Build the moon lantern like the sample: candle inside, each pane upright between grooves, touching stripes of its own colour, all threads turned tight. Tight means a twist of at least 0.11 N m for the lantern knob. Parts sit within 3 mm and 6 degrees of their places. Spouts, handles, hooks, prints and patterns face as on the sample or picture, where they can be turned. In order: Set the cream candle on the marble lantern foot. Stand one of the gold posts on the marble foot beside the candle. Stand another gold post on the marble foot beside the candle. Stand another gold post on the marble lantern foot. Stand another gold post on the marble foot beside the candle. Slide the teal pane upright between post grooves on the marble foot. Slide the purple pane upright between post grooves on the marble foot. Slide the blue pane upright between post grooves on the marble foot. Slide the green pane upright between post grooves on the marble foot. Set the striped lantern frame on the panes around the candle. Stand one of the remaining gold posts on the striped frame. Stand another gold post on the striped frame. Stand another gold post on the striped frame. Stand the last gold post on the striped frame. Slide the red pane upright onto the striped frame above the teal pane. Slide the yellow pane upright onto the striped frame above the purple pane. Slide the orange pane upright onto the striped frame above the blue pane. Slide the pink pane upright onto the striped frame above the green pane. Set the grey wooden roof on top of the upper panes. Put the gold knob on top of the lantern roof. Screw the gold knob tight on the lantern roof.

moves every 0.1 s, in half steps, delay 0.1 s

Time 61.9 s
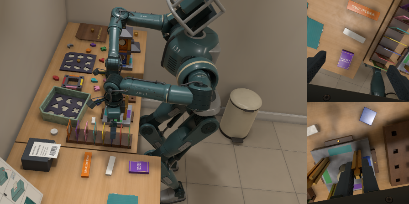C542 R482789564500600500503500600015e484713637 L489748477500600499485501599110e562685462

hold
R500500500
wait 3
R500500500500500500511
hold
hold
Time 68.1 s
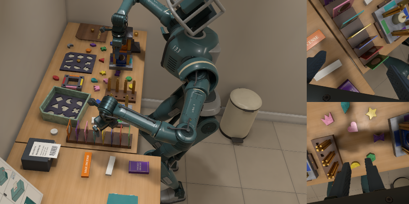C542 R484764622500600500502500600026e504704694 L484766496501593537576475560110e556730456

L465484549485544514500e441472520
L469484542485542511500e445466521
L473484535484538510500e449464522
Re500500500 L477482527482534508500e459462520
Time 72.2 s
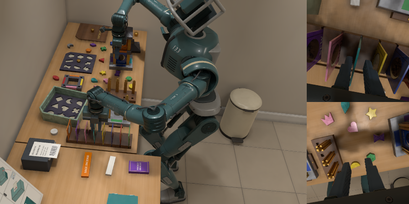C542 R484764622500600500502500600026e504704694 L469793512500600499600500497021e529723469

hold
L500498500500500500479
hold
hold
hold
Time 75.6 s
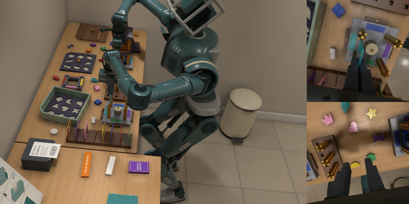C542 R484764622500600500502500600026e504704694 L481774555500600499600500496002e513713487

L500566500e496526505
Re502496501 L500556500
L500540500
L500526500
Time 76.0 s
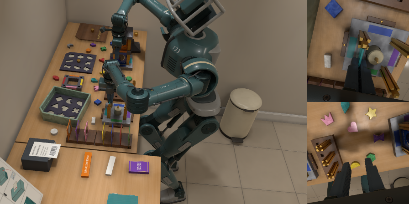C542 R483763622500600500502500600026e505704694 L481787555500600499600500496002e512718488

L500514500
hold
hold
L500500500
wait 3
L500500500500500500519
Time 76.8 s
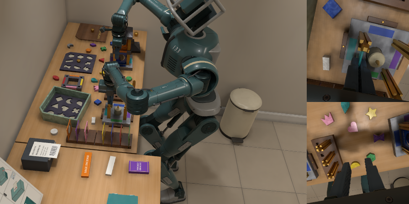C542 R484764622500600500502500600026e504703694 L481789555500600499600500496002e512720488

hold
hold
hold
L500496500
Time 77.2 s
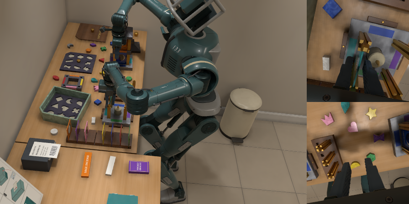C542 R484764622500600500502500600026e504703694 L481789555500600499600500496021e512720488

L500486500
L497470497
L494450492
L484442481
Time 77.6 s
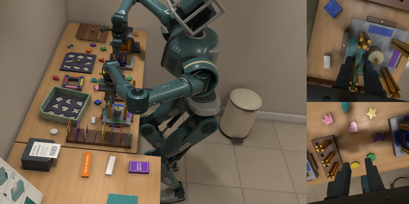C542 R484764622500600500502500600026e504703694 L481786554500600499600500496021e512718487

L466454457
L447470433
L434480417
L429484410e520490477
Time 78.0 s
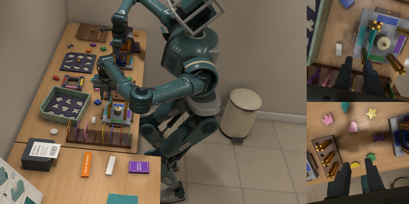C542 R484764622500600500502500600026e504703694 L474776546500600499600500496021e515714483

L429486408
L428490409
L431498412
L439518424
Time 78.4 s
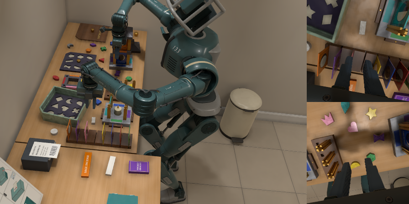C542 R484764622500600500502500600026e505703694 L459773526500600499600500496021e518714480

L456548447
L473572467
L489578485e496530505
L497570497e495524506
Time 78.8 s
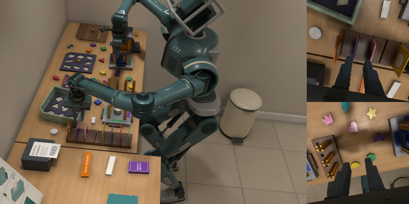C542 R484764622500600500502500600026e505703694 L449781513501600499600499496021e516719481

L499552502
L499532502
L500512500
L502504501
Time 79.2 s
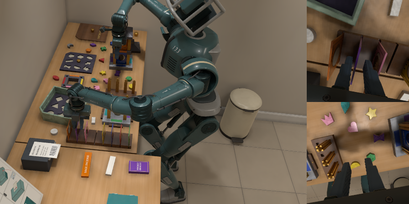C542 R484764622500600500502500600026e505703694 L449793513500600498600499496021e516723483

hold
hold
L500498500500498500479
hold
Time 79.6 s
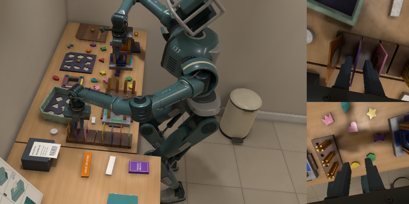C542 R484764622500600500502500600026e505703694 L449793513500600498600500496021e516724482

hold
hold
hold
hold
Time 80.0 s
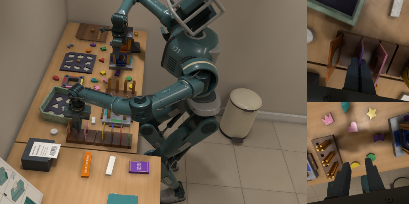C542 R484764622500600500502500600026e504703694 L449793513500600498600500497002e516724482

L500496500
L500482500
L502458501
L506430505
L518410513
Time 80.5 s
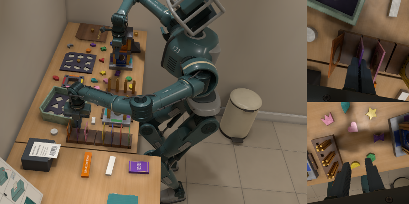C542 R484764622500600500502500600026e504703694 L449789513500600498600500497002e516722482

L539400528500502500500e518450482
L559410545e524452478
L578434559e521464481
L590460570e519478484
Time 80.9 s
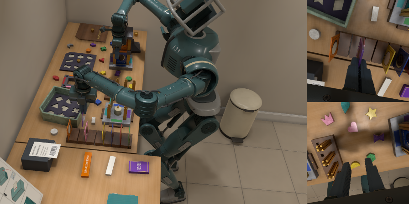C542 R484764622500600500502500600026e504703694 L456769519499600498600501496002e520712478

L599480575e513484490
L602492577
L601498579
L600498577
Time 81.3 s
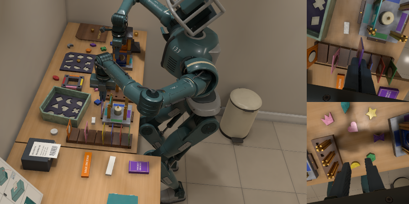C542 R484764622500600500502500600026e505704694 L477763535499600498600501496002e523708476

L596498575
L584498564e481484526
L560500546
L538502530500500497500
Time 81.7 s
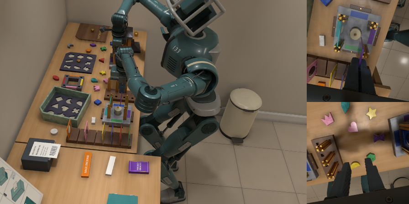C542 R484764622500600500502500600026e504703694 L496762550499600498600501496002e520706479

L517502514
hold
hold
L499510502
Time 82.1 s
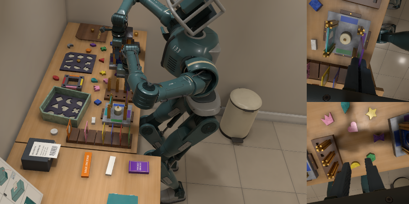C542 R484764622500600500502500600026e504703694 L501762554500600498600500496002e518705481

L497520503502500501500
L499526502
L500530500
L500534500
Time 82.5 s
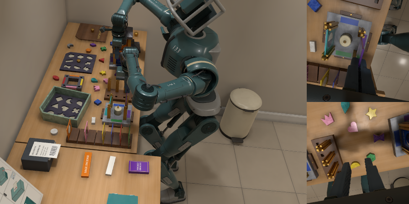C542 R484764622500600500502500600026e504703694 L501767554500600499600500496002e518707481

L499540502
L500554500
L500566500
L500564500
